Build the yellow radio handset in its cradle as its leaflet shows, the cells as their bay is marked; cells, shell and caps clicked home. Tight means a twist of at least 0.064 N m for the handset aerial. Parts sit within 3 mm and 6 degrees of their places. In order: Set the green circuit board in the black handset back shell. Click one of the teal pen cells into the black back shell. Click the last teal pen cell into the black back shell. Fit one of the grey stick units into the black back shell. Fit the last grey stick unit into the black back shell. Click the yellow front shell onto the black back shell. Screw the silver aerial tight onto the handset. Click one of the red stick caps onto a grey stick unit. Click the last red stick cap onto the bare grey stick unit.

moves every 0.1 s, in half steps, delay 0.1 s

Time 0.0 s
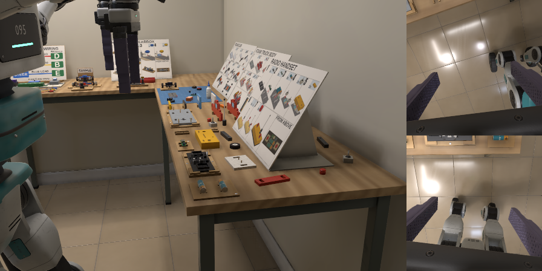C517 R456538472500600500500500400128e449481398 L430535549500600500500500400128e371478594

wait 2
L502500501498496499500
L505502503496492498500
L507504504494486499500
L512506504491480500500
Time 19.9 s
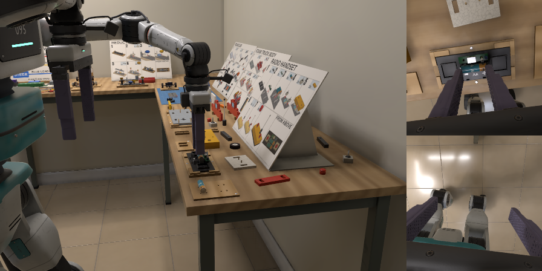C517 R433554442500600500500500400128e443489367 L496589499500600500517500401021e447505553

hold
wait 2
L500508500
L500514500
L500516500
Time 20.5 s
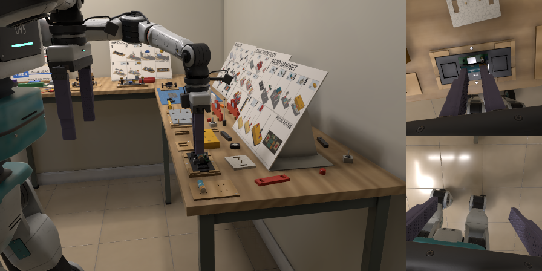C517 R433554442500600500500500400128e443489367 L496590499500600500517500401022e447506553

L500514500
L500512500
L498516499
hold
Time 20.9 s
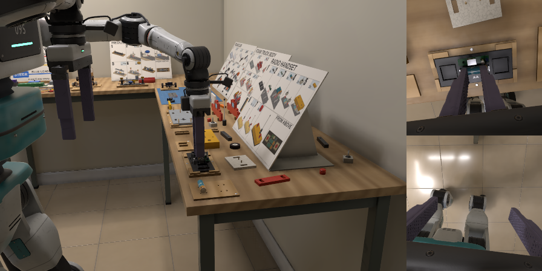C517 R433554442500600500500500400128e443489367 L496593499501600500517500401022e447507553

hold
hold
L498488499
L499468497501502503540
L501460489499500502540
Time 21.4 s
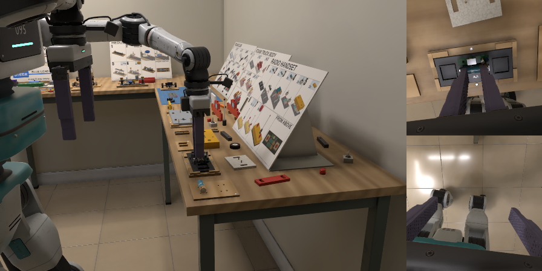C517 R433554442500600500500500400128e443489367 L496589498500600500516500401022e447505553

L500470478500500500540
L502484456500500500540
L504494435500500500540
L502500416500500500524
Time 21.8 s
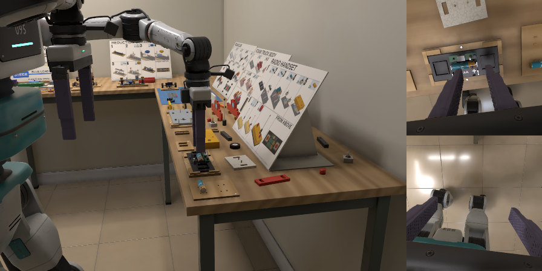C517 R433554442500600500500500400128e443489367 L496585489500600500516500401062e449504546

L504500403
L504498397
L505500400
L504504415
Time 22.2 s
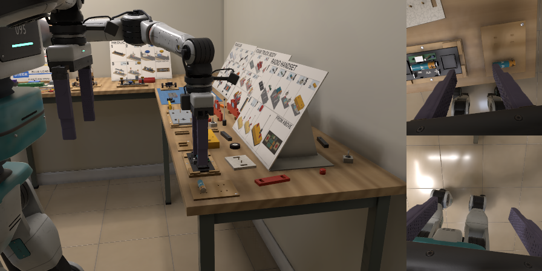C517 R433554442500600500500500400128e443489367 L497585467499600500516500401064e453506527

L502508434
L503520459
L502528479
L501520494
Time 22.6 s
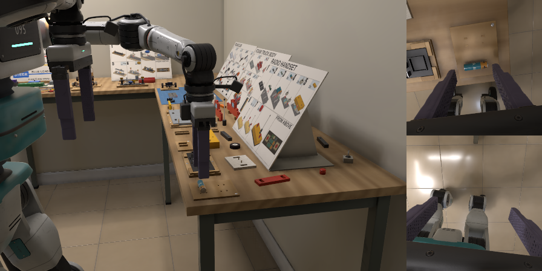C517 R433554442500600500500500400128e443489367 L497589457500600500516500401064e453509516

L501506498
L500500500500502500500
L500500500
hold
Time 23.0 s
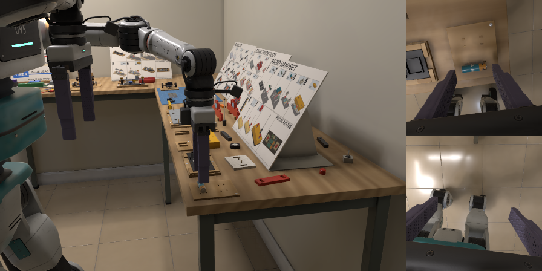C517 R433554442500600500500500400128e443489367 L497590457500600500515500401064e453509516

L500504500
L500516500
L502528501500498500500
L502532501
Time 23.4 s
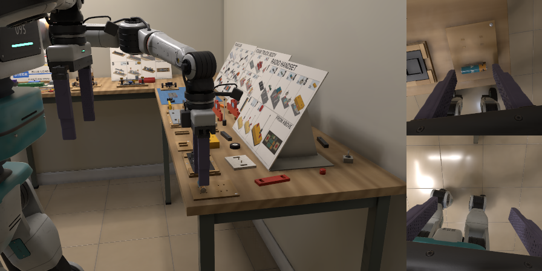C517 R433554442500600500500500400128e443489367 L497594457499600500516500401064e453511516

L500526500
L500514500
L500504500
hold
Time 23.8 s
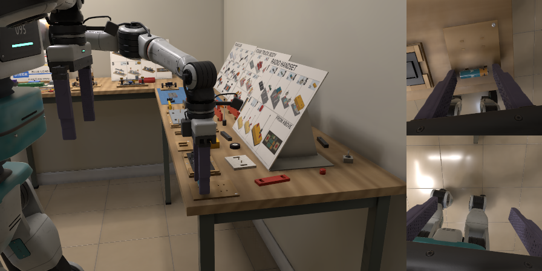C517 R433554442500600500500500400128e443489367 L497597457500600500516500401064e453513515

L500500500500500500481
hold
hold
hold
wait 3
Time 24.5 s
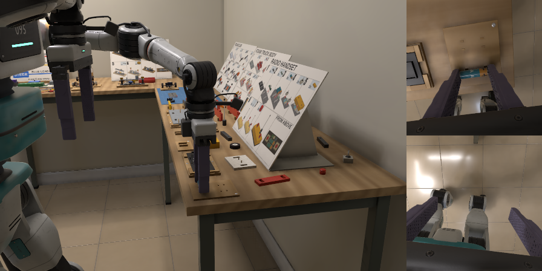C517 R433554442500600500500500400128e443489367 L497597457500600500516500401050e453513515

hold
L500480500
L499460502
L498458508e501466516
L497466519500500500500e503472526
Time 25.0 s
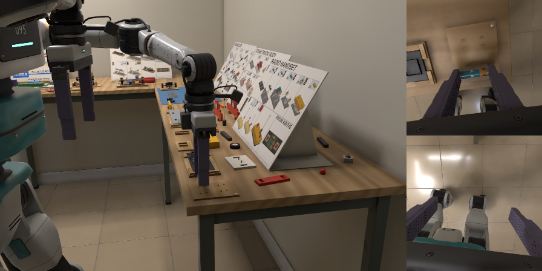C517 R433554442500600500500500400128e443488367 L497589458500600500516500401050e453509517

L496478540
L491490563
L489492584
L487492598
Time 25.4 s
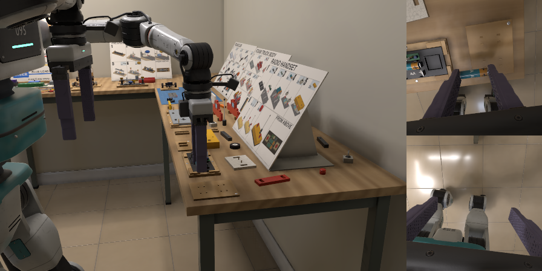C517 R433554442500600500500500400128e443489367 L495587473501600500516500401050e453505531

L487492603
L487492598
L489496584
L492504565
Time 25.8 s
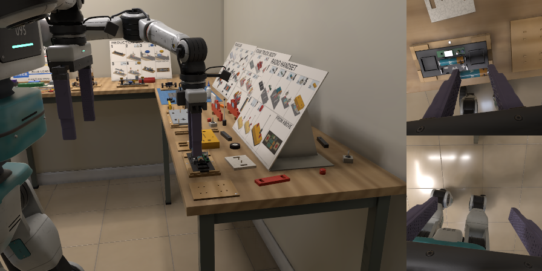C517 R433554442500600500500500400128e443489367 L493585492500600500516499401050e448503551

L495518542
L496528521
L498520508
hold
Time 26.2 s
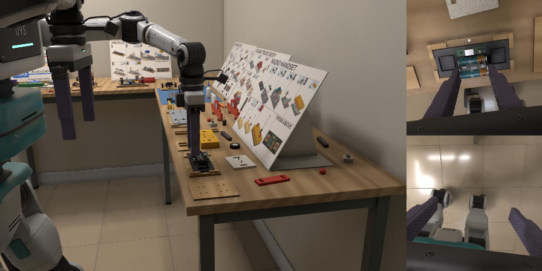C517 R433554442500600500500500400128e443489367 L492590498500600500516500401050e446505555

L500500500
hold
L500502500
L500508500
L501514498
L501514498
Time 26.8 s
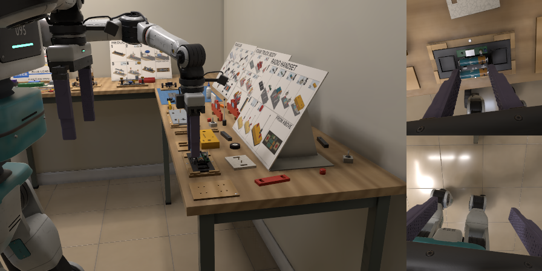C517 R433554442500600500500500400128e443489367 L492591498500600500516500401050e446506554

L500514500498500499510
L500508500498500499507
hold
hold
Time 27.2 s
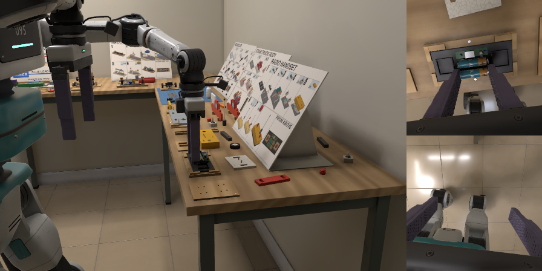C517 R433554442500600500500500400128e443489367 L492593498500600499516499401050e446507555

hold
hold
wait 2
L500486500e502484496
L500472500502500501465e501480498
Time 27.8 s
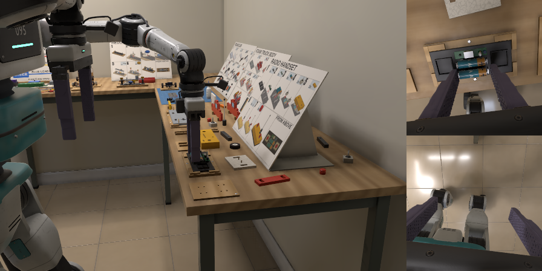C517 R433554442500600500500500400128e443489367 L492593498500600499516500401057e446506554

L500478500e497488501
Re498500499
L500500500500500500500
hold
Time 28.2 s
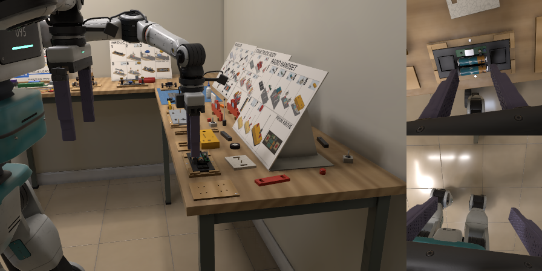C517 R433554442500600500500500400128e443488367 L492589498500600500516500401051e446503554

hold
hold
hold
hold
L500508500
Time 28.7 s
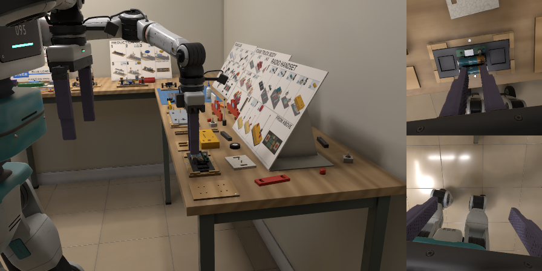C517 R433554442500600500500500400128e443488367 L492589498500600500516500401022e446504554

L500514500
L500516500
L500512500
L500514500
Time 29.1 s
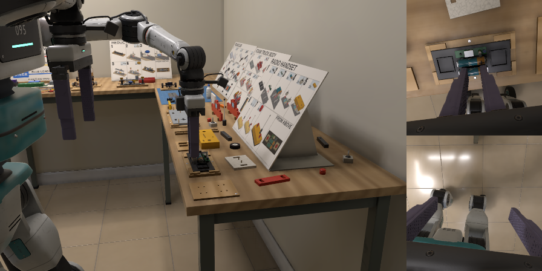C517 R433554442500600500500500400128e443488367 L492592498500600500516500401022e446505554

L500516500
L500514500
hold
hold
L499490502
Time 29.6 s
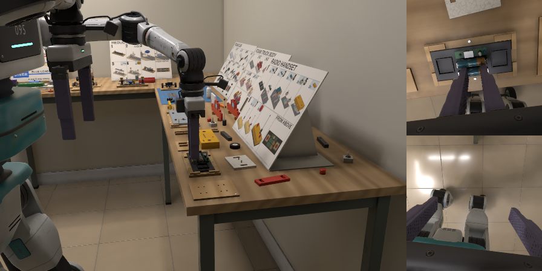C517 R433554442500600500500500400128e443488367 L492593498500600500516500401022e447505554

L499470502
L502458510
L501460521
L503466539
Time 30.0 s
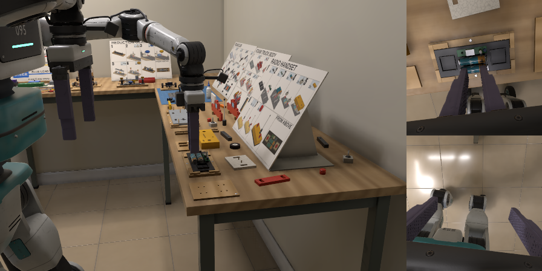C517 R433554442500600500500500400128e443488367 L492586499500600500516500401022e445502556

L505470554
L505478552
L504484540
L503490521
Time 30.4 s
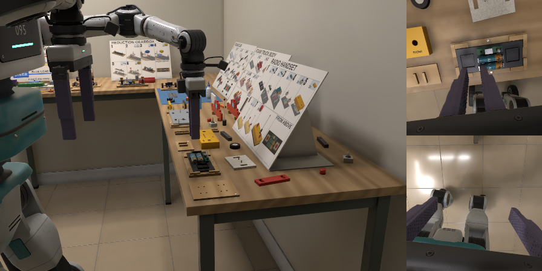C517 R433554442500600500500500400128e443488367 L493580510500600500516500401022e441500563

hold
hold
L500502500
hold
hold
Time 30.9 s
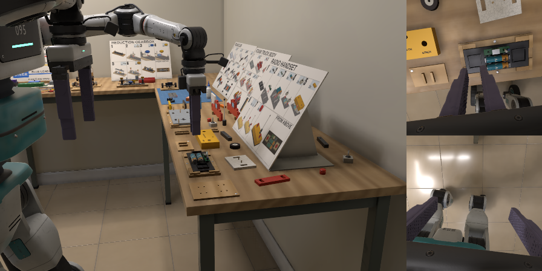C517 R433554442500600500500500400128e443488367 L493580512500600500516500401022e441500564

B503500504
B513500515
B526501529
L503504504 B539502544
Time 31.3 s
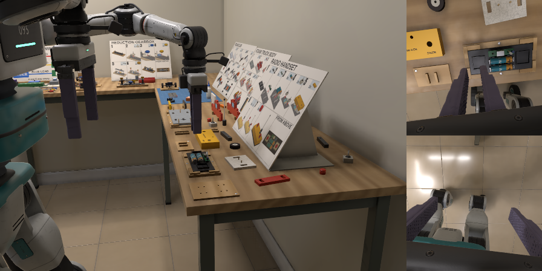C517 R439554445500600500505500400128e453488371 L496579517500600500521500402022e442500567

R505502503 B549502556
B556503563
B560503567
L499500502 B560504567
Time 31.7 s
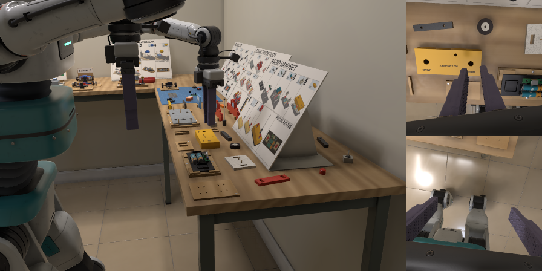C517 R465554462500600500523500403128e492488392 L507580544500600500539500408022e444500582

L499500502500498500500 B555504563
B548503556
B539502545
B527501531
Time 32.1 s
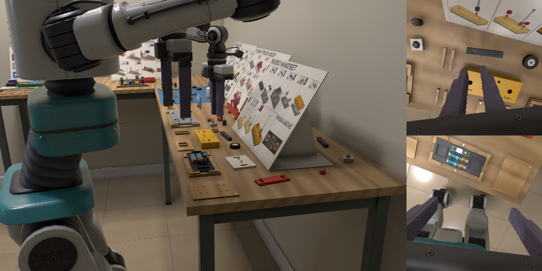C517 R486554482500600500540500408128e524488417 L513580570500600500555500416022e443500597

L500498497 B513500516
R497498497 L499498496500502500500
hold
hold
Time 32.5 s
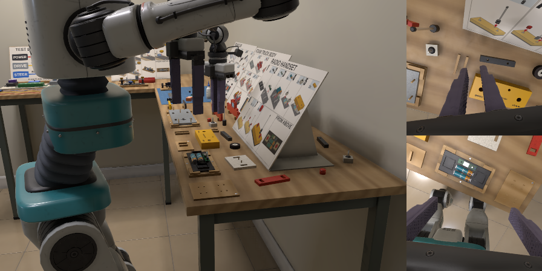C517 R488554485500600500543500409128e529488421 L513579573500600500556500417022e443500599

hold
L501500502
hold
hold
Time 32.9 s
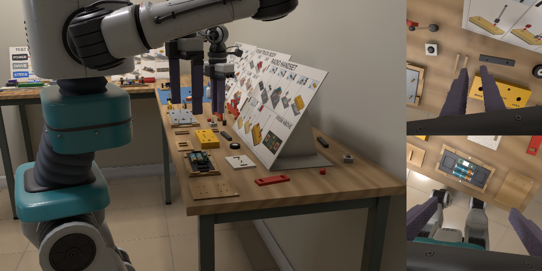C517 R488554485500600500542500409128e529488421 L513580574500600500556500417022e443500599

hold
R515504490498510504460 L488506514500504500520
R531506481496520508460 L474512531500508500500
R546510471496528511460 L467520552500514500500
R560512463496536514460 L471524569500518500500
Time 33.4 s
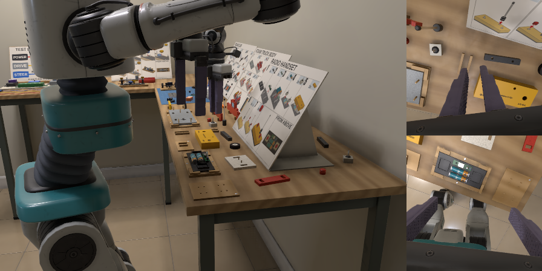C517 R495556481494600498530500405103e529492413 L509582580500600500551500414042e438501602

R569514458495542517460 L486526575500520500500
R572514456497544518460 L503524574500518500500
R573514457499546518460 L513518561500514500500
R573514460501546517460 L515512542500510500500
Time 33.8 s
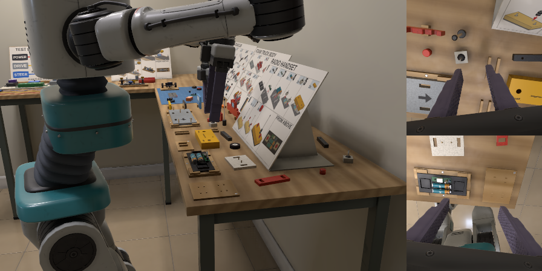C517 R508558473482598500501500400082e525499396 L508587595500600499540499408042e435505604

R574514459502546516460e476516445 L511506520503506500500
R574514459502546516476e475514446 L505502506
R574514462505546516500e475516453
R575514463507544515500e480514465
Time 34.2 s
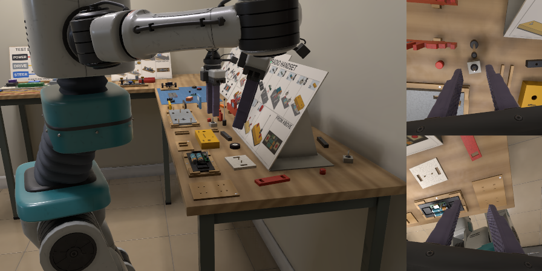C517 R525561464470595511466500406031e520502384 L509588598500600500536500407042e436505603

R576512467507544515500
R577512475510546515500
R578512482511546514500
R577512490512546511500
